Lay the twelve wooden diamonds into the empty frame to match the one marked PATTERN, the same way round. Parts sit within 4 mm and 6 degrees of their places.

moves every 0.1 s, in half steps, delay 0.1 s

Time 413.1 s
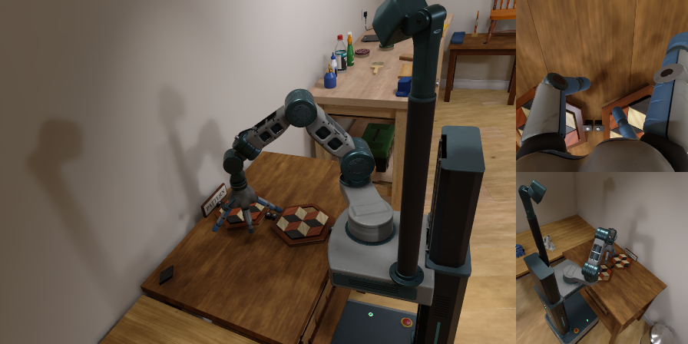C533 R447724505502600493474507596062t500460658i624500638m500541658r376500638e507621511

R402500447504484502500
R402500449502484502500
R402500447502484502500
R404500448503484504500
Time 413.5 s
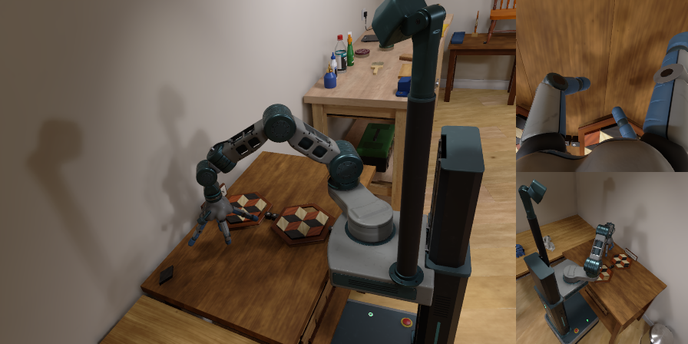C533 R428724496503600495464506593062t500460658i624500638m500541658r376500638e493626506

R402500447503486504500
R402500447504486502500
R402500447502484502500e421554454
R402500447501484504500e425558452
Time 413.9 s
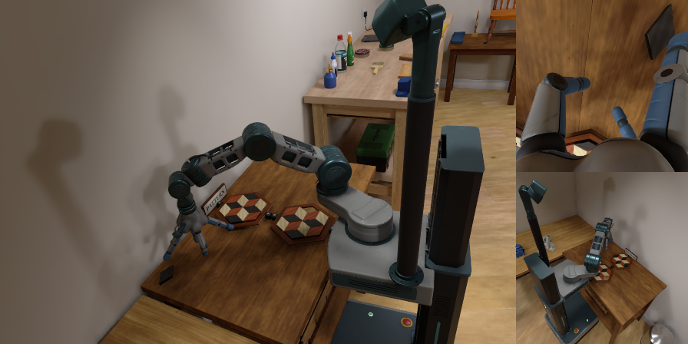C533 R405724483502600497452503588062t500460658i624500638m500541658r376500638e472638495

R402504449503484504500e422566444
R404508450504484502500
R417514453504486502500
R434516463501490504500
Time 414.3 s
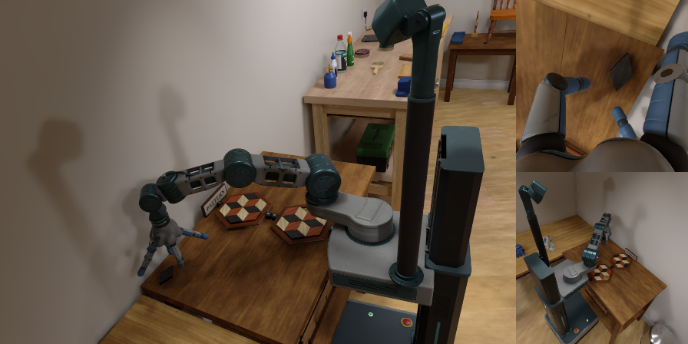C533 R387725474502600499443502582062t500460658i624500638m500541658r376500638e459649486

R455514476501494504500
R471512488
R487508494502498502500
hold
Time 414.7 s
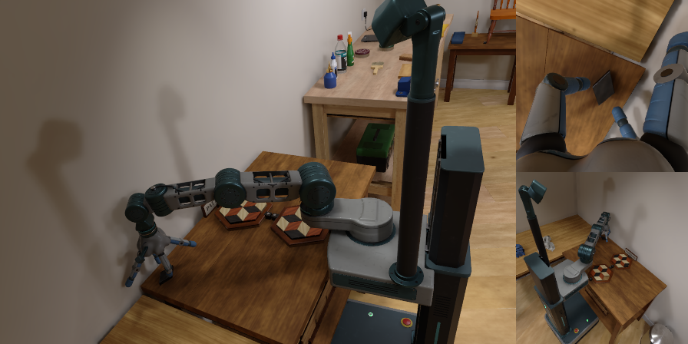C533 R378728470501600500440501580062t500460658i624500638m500541658r376500638e450660477

hold
hold
hold
hold
hold
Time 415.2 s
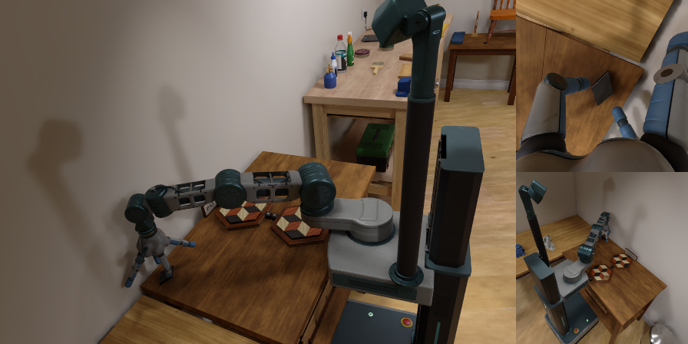C533 R378728470500600500439500579062t500460658i624500638m500541658r376500638e450660476

hold
R498516500t500506500m500494500
R498532500500502500500
R498534500t500506500m500494500
R498524500t500506500m500494500
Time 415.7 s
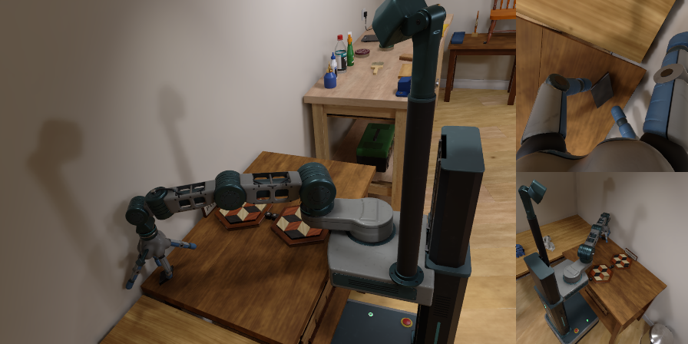C533 R378732470500600500440500580052t500465658i624500638m500536658r376500638e449663476

R500516500t500506500m500494500
R500510500t500506500m500494500
Rt500506500m500494500
Rt500501499m500498499
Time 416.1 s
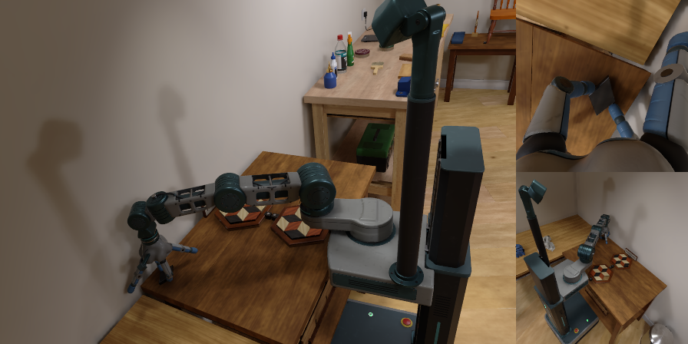C533 R377735470500600500440500580041t500471658i624500638m500531658r376500638e449664476

Rt500503498i499500501m500495498r502500501
Ri497500503r503500503
R500500500t500504499i496500504m500494498r505500504
Rr507500505
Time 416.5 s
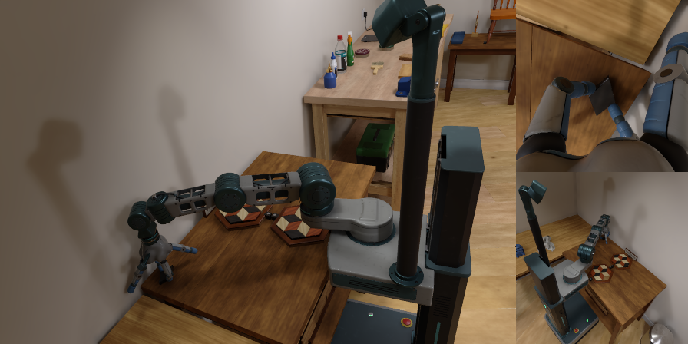C533 R377735470500600500440500580039t500472657i622500640m500530658r378500640e449664476

R500496500
R500492500i498500502r505500504
R506484503500498500500
R515472508500496500500
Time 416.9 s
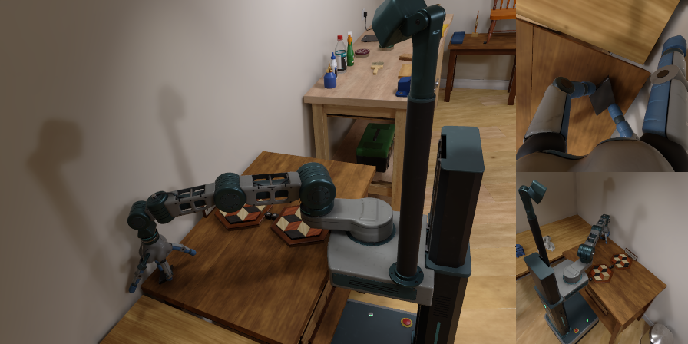C533 R378734470500600500440500580039t500472658i619500643m500530658r385500645e450662476

R532464516500490500500e532456534
R555464527500482500500
R576470536500476500500
R590474542500472500500
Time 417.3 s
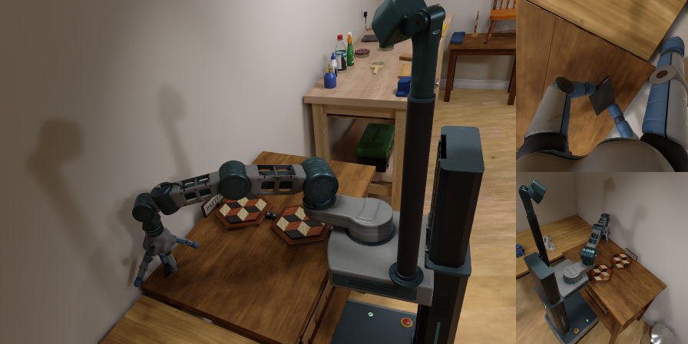C533 R384728473499600501434499575039t500472658i618500643m500530658r386500646e456654482

R597480545500470500500
R599488547500470500500
R599494547500470500500
R599498545500468498500e587458543
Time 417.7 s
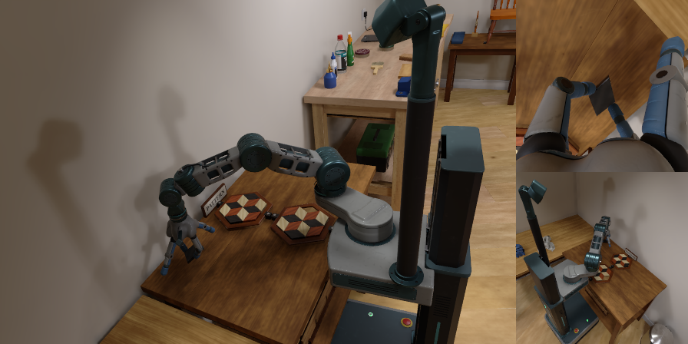C533 R407724483497600501418497557039t500472658i618500643m500530658r386500646e479636496

R599498545500468498500
R599498547500470500500
R597500546500470500500
R597500546502470500500
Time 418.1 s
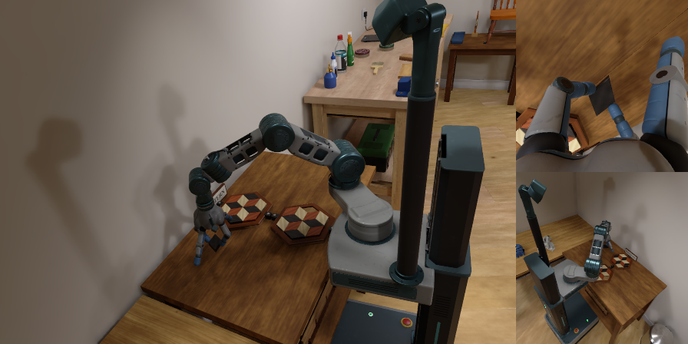C533 R425724491496600501408496539039t500472658i618500643m500530658r386500646e493630501

R597500546502470500500
R597500545500470500500
R597500545500470500500
R597498546500470500500
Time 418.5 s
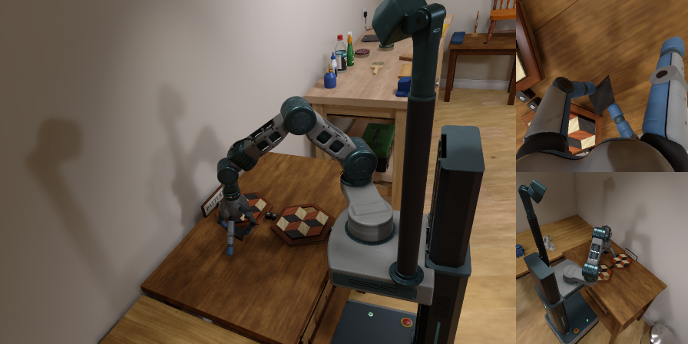C533 R446724501494600501402494517039t500472658i618500643m500530658r386500646e511621507

R597498546500470500500
R597500545500470500500e583480516
R597500545500470500500
R597500546500470500500
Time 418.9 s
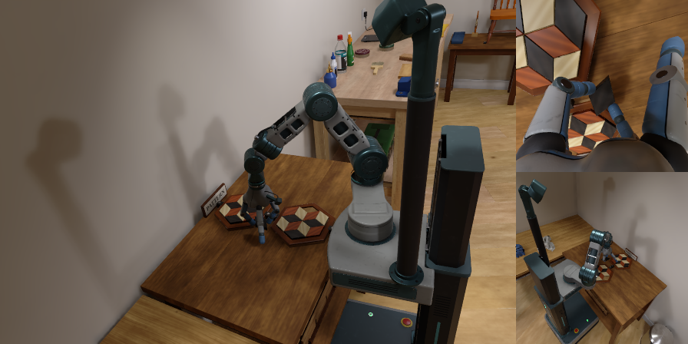C533 R467724510493600500400493494039t500472658i618500643m500530658r386500646e529615511

R597500546500470500500
R597500546500470500500
R597500546500470500500
R597504546498470500500
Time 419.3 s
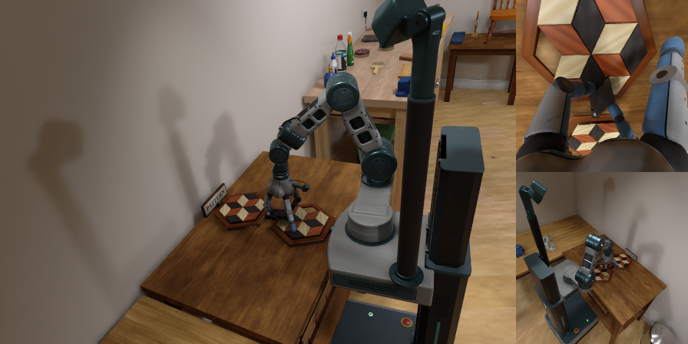C533 R491724521492600498405491469039t500472658i618500643m500530658r386500646e550610513

R590508542498472500500
R574512536500478500500
R553514525500484498500
R534514516500490498500
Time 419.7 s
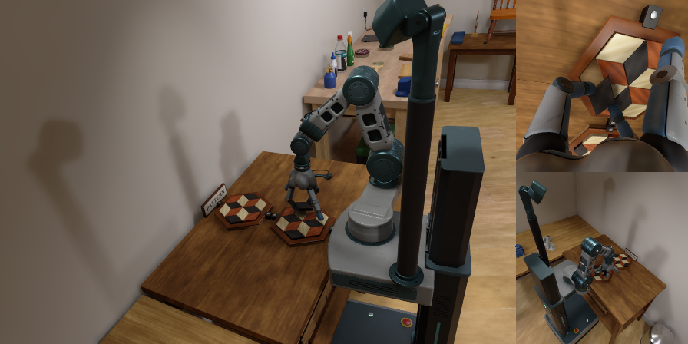C533 R507726529491600496412490453039t500472658i618500643m500530658r386500646e559609513

R519510510500494498500
R508504503
hold
hold
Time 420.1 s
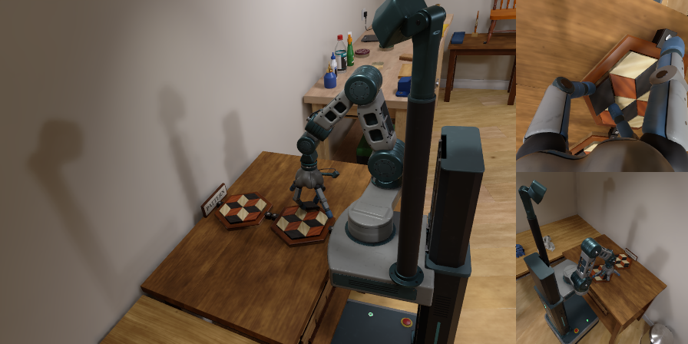C533 R512728531492600495415491448039t500472658i618500643m500530658r386500646e560609514

hold
hold
R502502500502500500500
R504504502
R502510500502500502500
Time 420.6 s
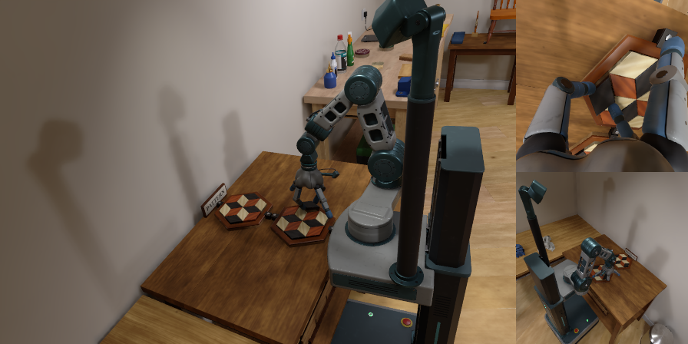C533 R512728531493600496415492448039t500472658i618500643m500530658r386500646e560609513

R500514500
R499510496
R497504496
R499502496498500502500
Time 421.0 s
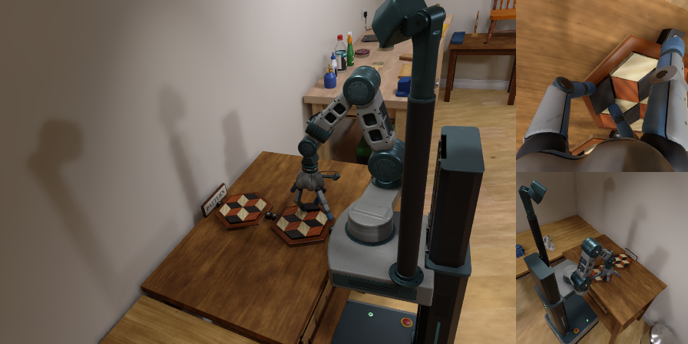C533 R512730531492600496415491448039t500472658i618500643m500530658r386500646e559609514

R500502498498500504500
hold
hold
hold
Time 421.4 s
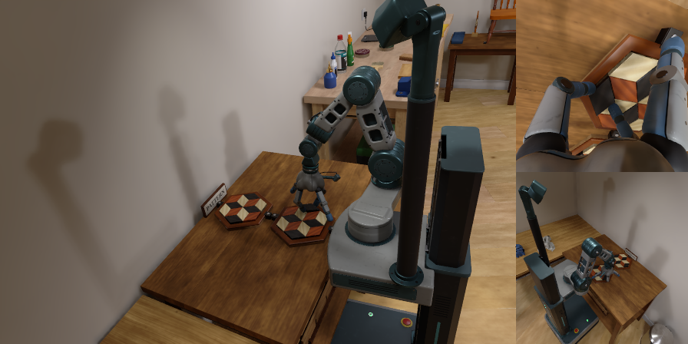C533 R512730530490599495415489448039t500472658i618500643m500530658r386500646e559609514

Rt500502500m500497499
R498500500t500501500m500501500
R496500499t500498500m500502500
R496498499t500496500m500504500
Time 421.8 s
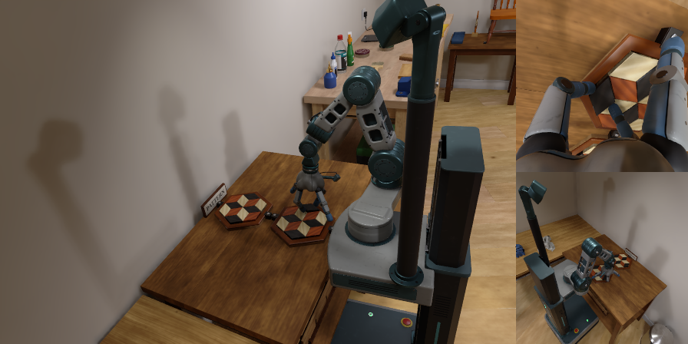C533 R512730530490599495415489448041t500471658i618500643m500531658r386500646e559609514

R496492498t500489500i502500499m500510500r497500498
R498482498t500478500i504500497m500521500r494500495
R498468498t500478499i505500496m500520499r493500494
R499454496t500486499i504500496m500515499r493500494
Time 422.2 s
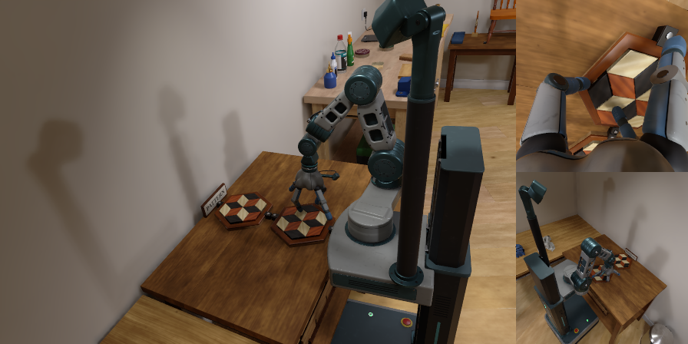C533 R511727530490599495415489448078t500451658i621500641m500548658r381500643e562608513

R497442492500500498500
R495434489501500496500i502500498
R492432487503500494500m500501500
R492432487503500492500r499500499
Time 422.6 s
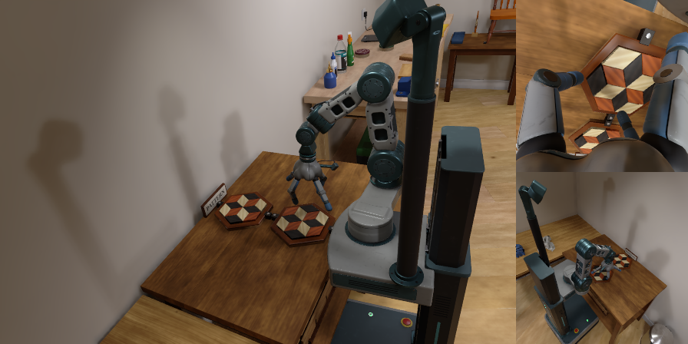C533 R511715528491600496415491448090t500446657i623500639m500555657r377500639e568606509

R492436485503500492500
R490442483501500494500
R490452485501500494500
R492464485503500494500
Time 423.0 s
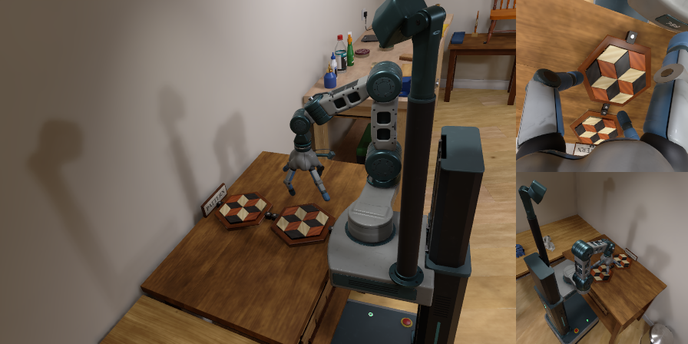C533 R509702525496600498414495448090t500446657i624500638m500555657r376500638e574606507

R492480487503498494500
R493494489501500494500
R495500493501500496500
hold
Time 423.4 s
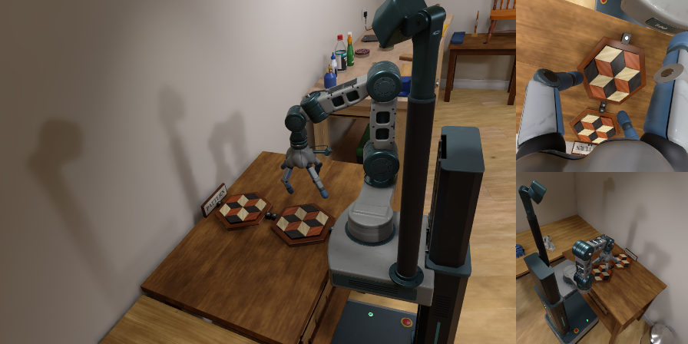C533 R507698522500600500414500448090t500446657i624500638m500555657r376500638e573606507

R500500498
hold
hold
hold
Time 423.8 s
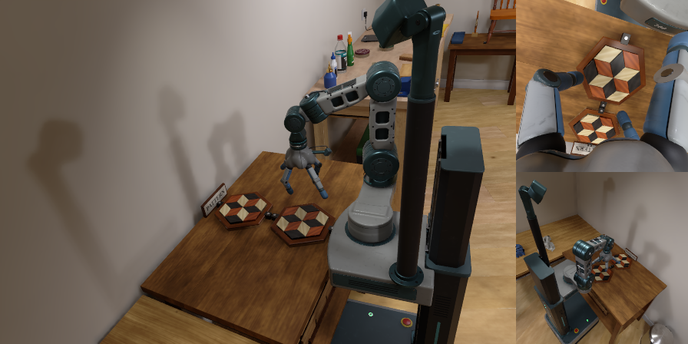C533 R507698522500600500415500448090t500446657i624500638m500555657r376500638e573606507

hold
hold
hold
hold
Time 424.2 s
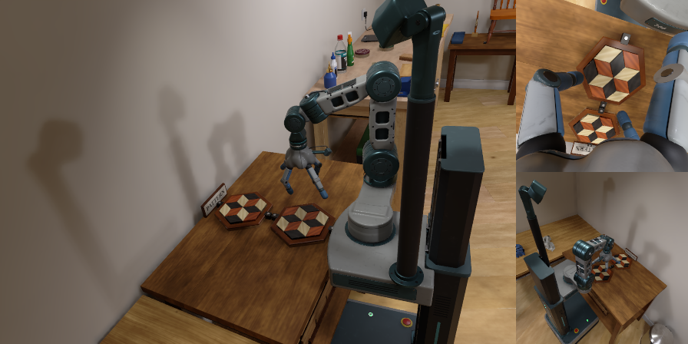C533 R507698522500600500415500448090t500446657i624500638m500555657r376500638e573606507

hold
hold
hold
hold
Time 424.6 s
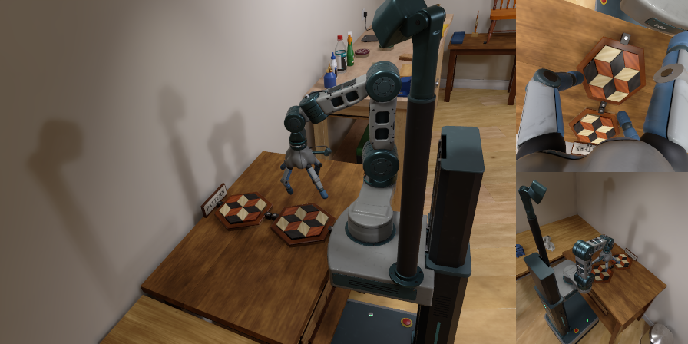C533 R507698522500600500415500448090t500446657i624500638m500555657r376500638e573606507

done
